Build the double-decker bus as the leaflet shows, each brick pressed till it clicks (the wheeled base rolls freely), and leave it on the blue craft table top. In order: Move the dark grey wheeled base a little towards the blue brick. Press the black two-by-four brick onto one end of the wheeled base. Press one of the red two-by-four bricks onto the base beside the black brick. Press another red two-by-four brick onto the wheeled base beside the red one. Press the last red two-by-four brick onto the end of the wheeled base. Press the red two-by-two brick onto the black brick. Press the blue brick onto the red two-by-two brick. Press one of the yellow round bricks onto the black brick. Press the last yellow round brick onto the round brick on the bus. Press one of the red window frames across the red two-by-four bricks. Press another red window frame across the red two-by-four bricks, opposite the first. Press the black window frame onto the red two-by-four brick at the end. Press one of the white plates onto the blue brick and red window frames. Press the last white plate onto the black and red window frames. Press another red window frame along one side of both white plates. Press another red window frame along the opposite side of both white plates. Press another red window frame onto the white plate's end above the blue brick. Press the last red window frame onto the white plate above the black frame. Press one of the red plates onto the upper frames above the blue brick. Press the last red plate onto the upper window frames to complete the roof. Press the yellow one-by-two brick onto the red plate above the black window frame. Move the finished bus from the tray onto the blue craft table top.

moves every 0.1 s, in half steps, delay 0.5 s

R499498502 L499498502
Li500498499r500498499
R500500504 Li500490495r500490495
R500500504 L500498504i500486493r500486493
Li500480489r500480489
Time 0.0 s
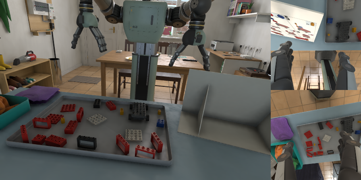C522 R446529440500600500598500479126t500425645i523574647m500574647r477574647e422441511 L559537420500600500402500521126t500576645i523426647m500426647r477426647e601448480

Li500485491r500485491
Li500487491r500487491
Li500491492r500491492
hold
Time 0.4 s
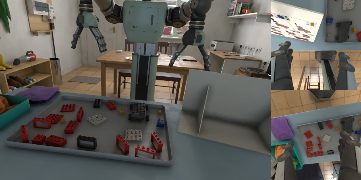C522 R446529440500600500598500479126t500425645i523574647m500574647r477574647e422441511 L559537420500600500402500521126t500576645i523418643m500426647r477418643e601449480

Li500496497r500496497
Ri500503499r500503499
Ri500511495r500511495
Ri500517491r500517491
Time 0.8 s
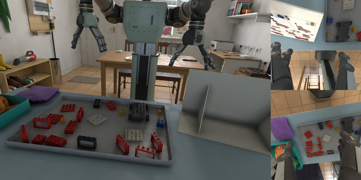C522 R446529440500600500598500479126t500425645i523574647m500574647r477574647e422441511 L559537420500600500402500521126t500576645i523401632m500426647r477401632e601448480

Ri500521487r500521487
Ri500517489r500517489
Ri500512492r500512492
Ri500508494r500508494
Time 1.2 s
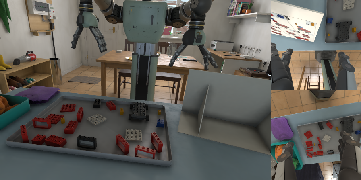C522 R446529440500600500598500479126t500425645i523577646m500574647r477577646e422441511 L559537420500600500402500521126t500576645i523397629m500426647r477397629e601448480

hold
hold
R500494504 L499494502
R500480504e505486496 L499480502e493484496
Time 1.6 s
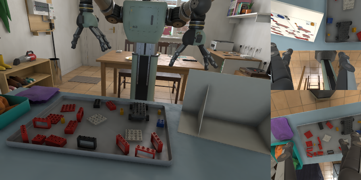C522 R446529440500600500598500479126t500424645i523601631m500574647r477601631e422441511 L559537420500600500402500521126t500576645i523397629m500426647r477397629e601448480

R499462502e505468496 L500462504e493466496
R499450502e507458495 L500448504e495456497
R500448504e507458495 L500448504e493458496
R500450504e506458497 L499450502e491458495
R499456502e506460497 L499456502e491460495
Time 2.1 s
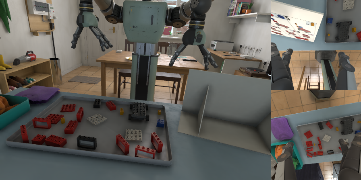C522 R446527440500600500598500479126t500424645i523602629m500574647r477602629e422440511 L559536419500600500402500521126t500576645i523397629m500426647r477397629e601447480

R499464502e506466494 L499464502e494464494
R499476502e502474492 L499476502e494472494
R500492504
hold
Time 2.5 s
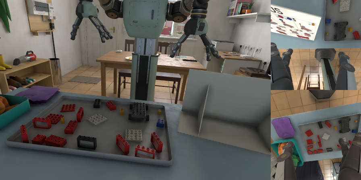C522 R446516440500600500598500479126t500424645i523602629m500574647r477602629e423430512 L559525420500600500402500521126t500576645i523397629m500426647r477397629e601437480

hold
hold
L500496504
B501499503
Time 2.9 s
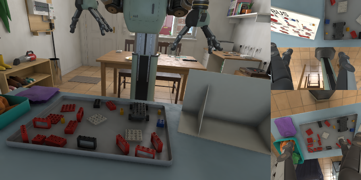C522 R446511440500600500598500479126t500424645i523602629m500574647r477602629e422424511 L559520419500600500402500521126t500576645i523397629m500426647r477397629e601431480

B504497510
B507495522
B511492533
B515489544
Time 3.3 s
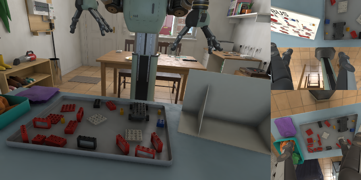C522 R446511440500600500598500479126t500424645i523602629m500574647r477602629e422424511 L559520419500600500402500521126t500576645i523397629m500426647r477397629e601431480

B519487553
B522486561
B524485568
B526483573
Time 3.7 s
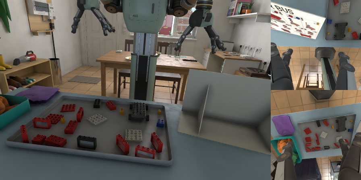C522 R452511434500600500599500485126t500424645i523602629m500574647r477602629e424424503 L566520420500600500401500515126t500576645i523397629m500426647r477397629e605431483

B527483576
B528482580
B527483577
B527483576
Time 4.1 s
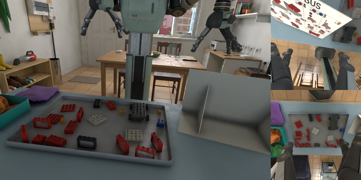C522 R472511416500600500600500504126t500424645i523602629m500574647r477602629e433424479 L587520423500600500400500497126t500576645i523397629m500426647r477397629e614431492

B525483572
B524484568
B521486561
B518488553
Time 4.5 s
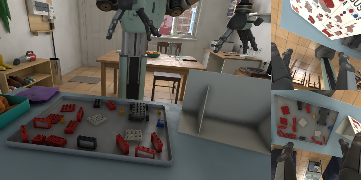C522 R503511399500600500596500527126t500424645i523602629m500574647r477602629e450424452 L613520433500600500404500473126t500576645i523397629m500426647r477397629e623431506

B514490542
B511492532
B507495520
B503498509
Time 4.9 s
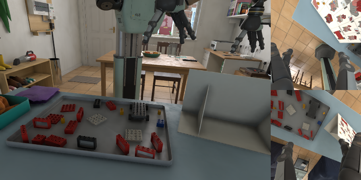C522 R535511390500600500588500547126t500424645i523602629m500574647r477602629e469424431 L635520447500600500412500453126t500576645i523397629m500426647r477397629e628431520

hold
hold
R485506510t500503500m500497500 L479494498495508493500
R472520519t500507500m500494500 L459492492489516487500
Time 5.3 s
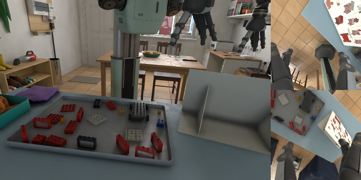C522 R547511389500600500584500554126t500424645i523602629m500574647r477602629e480424423 L642520454500600500416500446126t500576645i523397629m500426647r477397629e630431527

R456542529t500509500m500491500 L432486487486518484500
R447560536t500510500m500490500 L412480483486518484500
R441574539t500510500m500489500 L397478477485518485500
R438584540500502500500t500508500m500489500e451536477 L391476474484518487500
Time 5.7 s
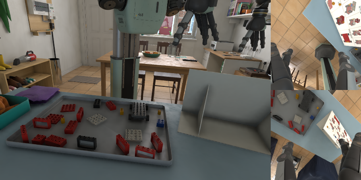C522 R547512390500600500584500555126t500425645i523602629m500573647r477602629e479424422 L641520454502600498415501447126t500576645i523397629m500426647r477397629e630430528

R444588538500510500500t500507499m500489499e458540478 L390478476484518487500
R445590539500518500500t500506499m500489499e462548478 L390478476484518487500
R448590538501524498500t500506500m500496500e461552479 L392478477483518489500
R448592538501526498500t500507500m500496500e466554482 L392478477483520489500
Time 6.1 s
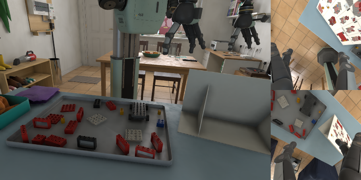C522 R537524397500600500584500554107t500436646i523602629m500561647r477602629e468429417 L624516450513598486409506459126t500576645i523397629m500426647r477397629e629427530

R449594536501528498500t500508500m500497500e467568480 L392478477483518489500
R450594535500528500500t500501500m500492500e469580481 L392478477483518489500
R453594534500528500500t500512500i500498502m500475497r500498502e467586485 L394480478482518491500
R456586531499526497500t500499499i500500499m500500501r500500499e468578492 L402482480481518492500
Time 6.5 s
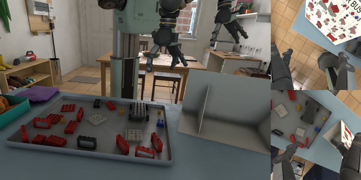C522 R525544405500600500590500544088t500444645i523602629m500549646r477602629e458438413 L601512444519594473405511471126t500576645i523397629m500426647r477397629e623421524

R463572528499526497500t500502499m500506500e472562497 L418484484480520492500
R475552521498526499500t500502500m500510501 L441488492481520492500
R485534515500528500500t500501500i500504496m500506500r500504496 L463492497480518494500
R493518510501526498500t500501500i500504496r500504496 L482494500480516494500
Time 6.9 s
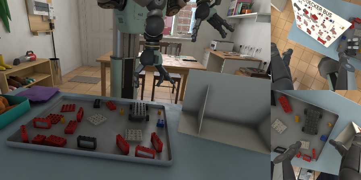C522 R514564412500600501597500525073t500449645i523602630m500540646r477602630e451454409 L578507439523588459403516482126t500576645i523397629m500426647r477397629e612416515

R497506505500514500500i500504496r500504496 L492496503488510496500
hold
R499498502498500499500
hold
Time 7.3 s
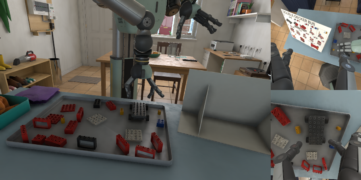C522 R508578417501600500600499502075t500452645i523599632m500544647r477599632e446464409 L563504435520579442402521494126t500576645i523397629m500426647r477397629e604413510

R501498503500500500500i500504496r500504496
hold
hold
Ri500504496r500504496
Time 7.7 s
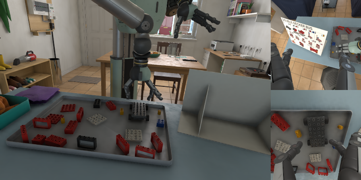C522 R508578417502600500600498497076t500452645i523599633m500546647r477599633e445465409 L562504435519576438402522497126t500576645i523397629m500426647r477397629e604413510

L503498504
R501496503 L504498505
hold
Ri500504496r500504496
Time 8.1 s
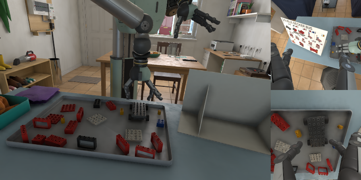C522 R508578417502600500600498497076t500452645i523598633m500546647r477598633e445465409 L562504435519576438402522497126t500576645i523397629m500426647r477397629e604413510

hold
hold
R503516506
R507536508i500504496r500504496
R507548508500502500500
